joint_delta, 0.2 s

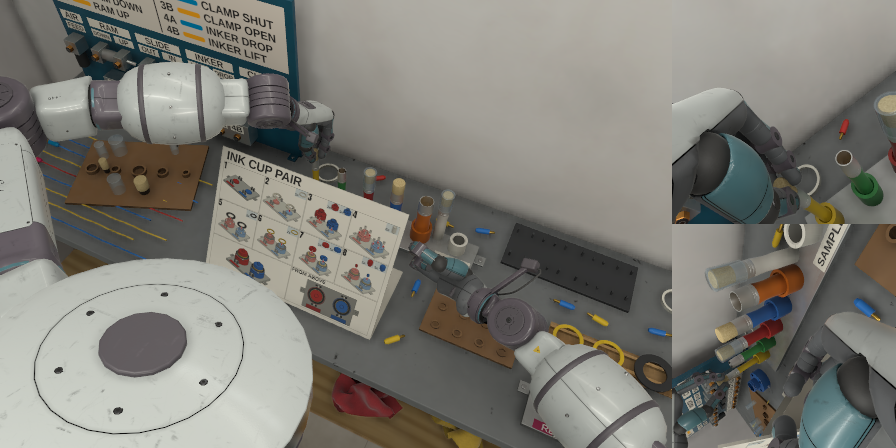R joints 90 58 -87 118 -56 16 -84, 631 4 190, -2 97 26, 45 24 -86, 11, tips 24 36 133, 26 80 136, 9 55 93. L joints 120 63 -101 111 59 -61 57, 754 311 168, 1 2 -100, -100 0 -1, 2, tips 22 -46 153, 34 -68 155, 9 -69 154. Torso joints 466. Base. Camera 40 -209 1059, 51 33 -80, 55 -84 1

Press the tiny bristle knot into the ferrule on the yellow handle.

R500500500499500500500499t500501500i500500500m500500500 L496499499499496503502498t502482494i498510496m500510496 B500500500
